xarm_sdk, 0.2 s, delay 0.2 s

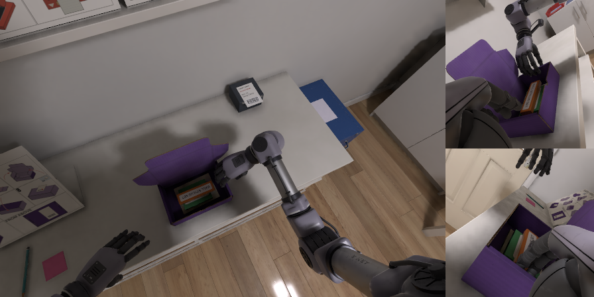R 413 -149 877, 0 21 -98, 2 98 21, 49, tips 15 15 124, 23 79 126, 5 79 125, -14 80 121, -35 80 109. L 300 220 970, 13 -23 -97, -49 83 -26, 96, tips 15 13 123, 26 -105 124, 5 -106 125, -16 -106 122, -39 -100 104. Base. Camera 215 -26 1662, 38 -18 -91, -42 -91 0
right.set_servo_cartesian([413.1, -148.7, 877.3, 167.7, -0.1, 179.0])
right.set_gripper_position(435)
right.move_thumb(15.1, 14.8, 124.2)
right.move_index(23.4, 78.8, 125.7)
right.move_middle(5.0, 79.0, 125.3)
right.move_ring(-13.7, 79.6, 121.2)
right.move_little(-34.9, 79.6, 109.2)
left.set_servo_cartesian([299.9, 220.4, 969.8, -164.9, -0.2, -149.6])
left.set_gripper_position(850)
left.move_thumb(15.5, 12.7, 122.9)
left.move_index(25.9, -105.4, 124.4)
left.move_middle(5.0, -106.3, 124.9)
left.move_ring(-16.1, -106.4, 121.6)
left.move_little(-39.2, -99.6, 104.5)
base.move(0.0, 0.0, 0.0)

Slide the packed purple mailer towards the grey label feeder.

right.set_servo_cartesian([413.1, -148.9, 877.4, 167.8, 0.0, 179.0])
right.set_gripper_position(433)
right.move_thumb(15.1, 14.3, 124.4)
right.move_index(23.5, 78.5, 125.7)
right.move_middle(5.0, 78.6, 125.2)
right.move_ring(-13.7, 79.3, 121.2)
right.move_little(-34.5, 79.5, 109.2)
left.set_servo_cartesian([300.0, 220.4, 969.8, -164.9, -0.2, -149.7])
left.move_thumb(15.4, 12.7, 123.0)
left.move_index(25.5, -105.7, 124.1)
left.move_middle(5.0, -105.8, 124.6)
left.move_ring(-15.7, -105.8, 121.7)
left.move_little(-39.8, -101.4, 103.5)
base.move(-0.8, -6.5, 0.0)
